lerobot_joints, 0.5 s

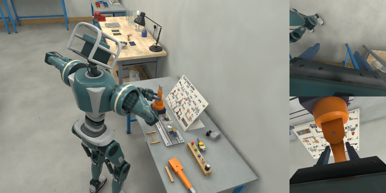R joints 35 13 -62 88 -30 -97 89, 551 -144 937, 73 -55 -40, 60 80 1, 50. L joints 71 85 -96 129 72 -71 2, 300 343 930, 0 0 -100, 71 70 0, 110. Torso joints 483. Base. Camera -594 -762 1956, 65 43 -62, 58 -81 5
{"right_j1.pos": 35.1, "right_j2.pos": 13.1, "right_j3.pos": -62.4, "right_j4.pos": 88.3, "right_j5.pos": -29.9, "right_j6.pos": -97.2, "right_j7.pos": 88.6, "right_grip.pos": 45, "left_j1.pos": 70.5, "left_j2.pos": 85.3, "left_j3.pos": -96.4, "left_j4.pos": 128.8, "left_j5.pos": 71.8, "left_j6.pos": -70.9, "left_j7.pos": 1.5, "left_grip.pos": 100, "t1.pos": 483.1, "forward.pos": 0.0, "left.pos": 0.0, "turn_left.pos": 0.0}

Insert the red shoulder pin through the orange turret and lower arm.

{"right_j1.pos": 30.0, "right_j2.pos": 14.2, "right_j3.pos": -60.7, "right_j4.pos": 100.9, "right_j5.pos": -33.2, "right_j6.pos": -104.9, "right_j7.pos": 85.7, "right_grip.pos": 45, "left_j1.pos": 70.5, "left_j2.pos": 85.2, "left_j3.pos": -96.4, "left_j4.pos": 128.9, "left_j5.pos": 71.7, "left_j6.pos": -70.9, "left_j7.pos": 1.6, "left_grip.pos": 100, "t1.pos": 483.2, "forward.pos": 0.0, "left.pos": -0.1, "turn_left.pos": 0.0}
